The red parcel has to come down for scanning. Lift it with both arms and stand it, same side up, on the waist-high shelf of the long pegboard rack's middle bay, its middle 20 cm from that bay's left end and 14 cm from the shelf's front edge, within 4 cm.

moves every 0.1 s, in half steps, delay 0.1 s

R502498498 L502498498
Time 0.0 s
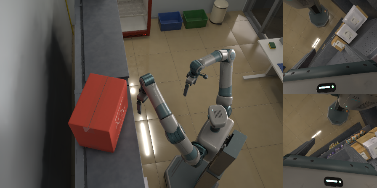C556 R600880523500600500441500419128e669833568 L515839460500600500441500419128e556814398

R502496498 L502494498
R502486498e496488502 L502486498e498488504
R502472498e496474502 L502472498e498474504
R502456498e496456502 L502456496e498458502
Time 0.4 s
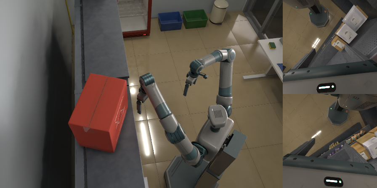C556 R600878523500600500441500419128e669832568 L515838460500600500441500419128e556812399

R502440498e496446500 L504440496e496448506
R502428496e496440498 L504428496e502440514
R502428496e496438498 L502428498e500440514
R502432498e496440500 L502434498e498442510
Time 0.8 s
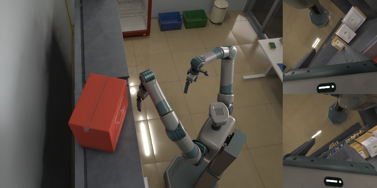C556 R600868523500600500441500419128e669823568 L515828460500600500441500419128e557804399

R502438498e496442502 L502438498e496442506
R502440498e496442502 L502440498e496442504
R502440498e498442502 L502440498e496442504
R502440498e498442502 L502440496e496442504
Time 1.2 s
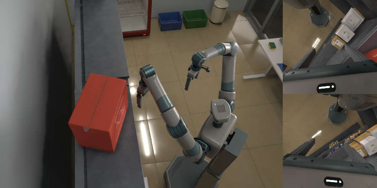C556 R600859523500600500441500419128e669814568 L515818460500600500441500419128e557794400

R502438498e498442500 L502438496e500442506
R502440498e496442500 L502440496e498442506
R502440498e496442500 L502440498e498444506
R502440498e496442502 L502440498e496444506
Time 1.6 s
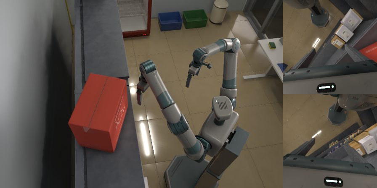C556 R600850523500600500441500419128e669805568 L515809460500600500441500419128e557785400

R502440498e496442502 L502442498e494444502
R502444496e498442502 L502444498e492444500
R502454496e498446504 L502454496e492444494
R502468496e498460504 L502466496e494458496
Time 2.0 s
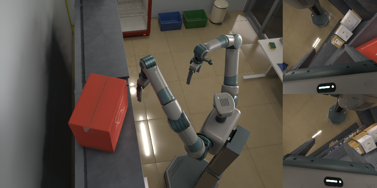C556 R600841523500600500441500419128e669795568 L515801460500600500441500419128e556776399

hold
hold
hold
hold
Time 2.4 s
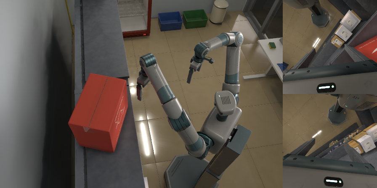C556 R600839523500600500441500419128e669793568 L515799460500600500441500419128e556773398

R502496498
hold
hold
R490492492498502502460 L492478506504498510460
R476488485494502506460 L477458515507494518460e495502524
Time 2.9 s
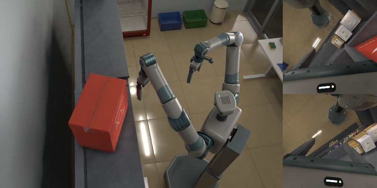C556 R600839523500600500441500419128e669792568 L515799460500600500441500419126e556773398

R459480477490504508460 L461434527513492530460e493504534
R447476472486506510460 L451420532515490537460e489508538
R439472468484506511460 L441410532519490543460e491506542
R433470464482508513460 L437404528521488545460e495506542
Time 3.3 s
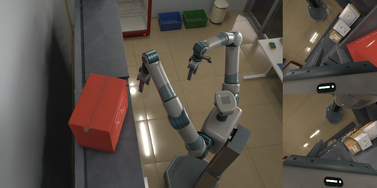C556 R594836520496600495440494421037e665792567 L509789464485599505445496417033e555774403

R431468462481508515463 L435400522522488547469e497506536
R429466460481508515500 L433398516524488547500e503502532
R427464460479508515500 L434396510524488547500e509498524
R425464460479508515500 L430394504526488547500e510496514
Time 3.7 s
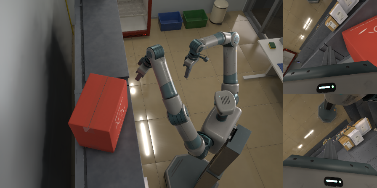C556 R583832514489598485437481424000e659791566 L498774468462591515452494413000e556774408

R421462459477508517500 L430394496527490545500e506496502
R419462457477510517500 L428396490529490545500e504496488
R417458457477510517500 L427396480529492545500e499498472
R415456453475510517500 L427396472531492545500e491502458
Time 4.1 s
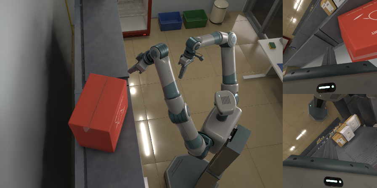C556 R571826508480595474436468430000e653791564 L487759468441577524458496409000e557773407

R411454453475510519500 L427396460533492543500e482504445
R408452451473512521500 L426398450535494543500e472510435
R402450451471512521500 L424402439535494541500e469514423
R398446449469512523500 L422404427537496541500e467518415
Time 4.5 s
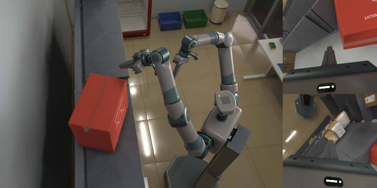C556 R557819501470588464436453439000e647791562 L476743462425557532462502408000e554774398

R394442448469512523500 L423408413539496537500e467522407
R392440446467514525500 L423414401539496535500e463528403
R392436446467514527500 L428422390539498531500e455538404
R392436446465514527500 L430432380539498527500e451544406
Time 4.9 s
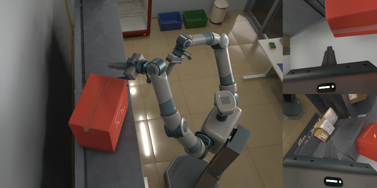C556 R540811493458577453439437452000e639791560 L463730450415534539463513408000e549778384

R392434448465514527500 L434444374539500521500
R392434450465514527500 L436456370537500517500
R394434452465516527500 L442468366538498511500
R397434455463516527500e449512482 L447478362536498507500
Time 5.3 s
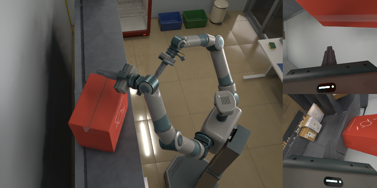C556 R523801485445561444445422469000e630793557 L452721430412516544461527412000e543785370

R399432457463516527500 L453490360536498501500e466546439
R401430457463514527500 L457500358536498495500
R401428459463516529500 L461514359534496489500
R399428459463516529500 L463528359535494483500
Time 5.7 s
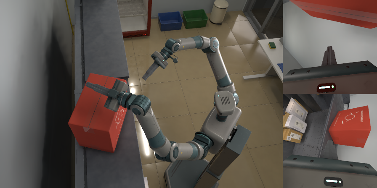C556 R507791478433542439455412489000e622795553 L444720409411507546461543419000e539791360

R399428461461516529500 L469544361533494477500
R401426461461516529500 L474556365533492471500
R405426461461516529500 L482570373531490465500
R411428463463516529500 L490578388527488461500
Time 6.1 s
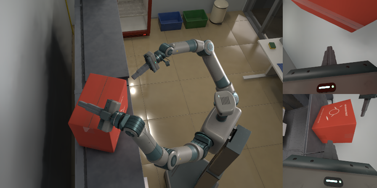C556 R490780472424519438467406511000e613797547 L438727387411510544470562427000e538796353

R417430467465516527500 L497586402525486459500
R423434471467514525500 L503592418522484455500
R431440476469512523500 L508596434518482455500e486518488
R437444478471512523500 L514596448516482452500e484516495
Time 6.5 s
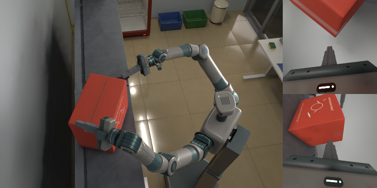C556 R476770466418498443482406530000e604799539 L436741371412524540491576435000e538798349

R445450480473512521500 L517592463512484454500e486516498
R453456482475510517500 L519586473509484458500e490510498
R464464487479508515500 L521574481507486464500
R474470489484506511500 L520560487505488470500
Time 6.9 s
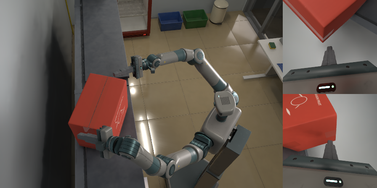C556 R467763463416482449493410543000e597801531 L438755365416541535514579441000e537801347

R486478494 L516540495
R496486498494504506500 L512520500500496488500
hold
hold
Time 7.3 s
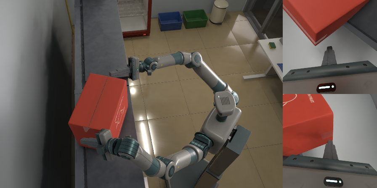C556 R463760461416476452497413549000e595802528 L439762364419549532525578443000e536801347

hold
hold
hold
hold
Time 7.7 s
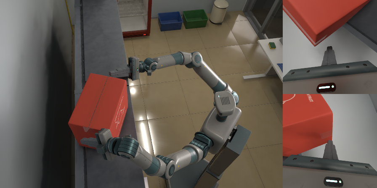C556 R464760462416475453498413549000e595802528 L440762364420550532526578443000e537801347

R508498500 L508498500
R510496500 L510496500
hold
hold
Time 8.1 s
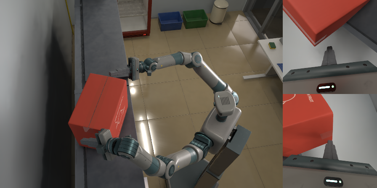C556 R464760461416475453498413549000e596802528 L440762364420550532526578443000e537801347

L508496502
hold
hold
R495498484 L519498521500500498500
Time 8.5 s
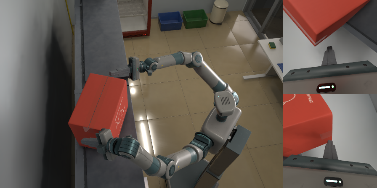C556 R464759461416475453498413549000e596801528 L440761364420550532526578443000e537801347

R487498470500502502500 L535498539498498496500
R481498459 L540498551498498494500
R485498457498504504500 L536500551
R491496464 L527498545
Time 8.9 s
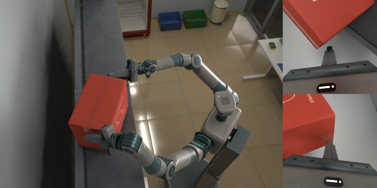C556 R461759456415475453499413549000e593802522 L444761370420552531528577443000e537802346

R497496468 L519498539
R501496476 L515498531
R503494470 L513496530
R503484470 L513486530
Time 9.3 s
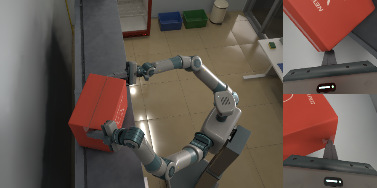C556 R460760455415473455501413550000e593801519 L445762373420552529530577443000e536802346

R505472470 L511474528
R507458470 L511458528
R511452470 L515446529
R517460471 L519450527
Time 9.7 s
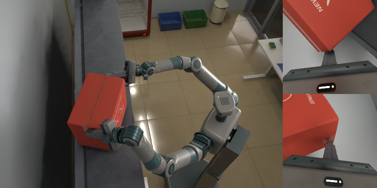C556 R458756455414474457501413550000e593800516 L444759373421554528531576443000e538798351

R519472469 L523462527
hold
hold
L511486522
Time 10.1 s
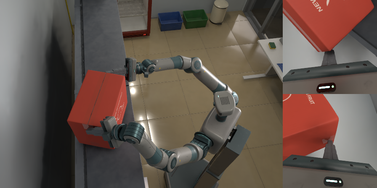C556 R459752456414474457501413550000e592800514 L446756374420554528531576443000e539795354

hold
hold
R515496468
hold
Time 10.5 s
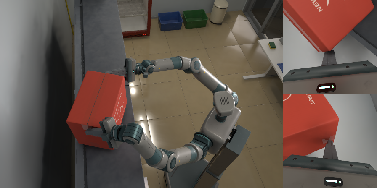C556 R458753455414474457501413550000e592800514 L445756373421554528532576443000e539795354

hold
hold
hold
hold
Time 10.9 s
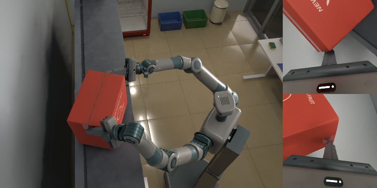C556 R459753455414474457501413550000e592800514 L445756374420554528531576443000e539795354

R521490485502492500500 L525480543
R532482505 L538474563
R547474534 L557464592502506504500
R558470554502494500500 L570460612504504506500
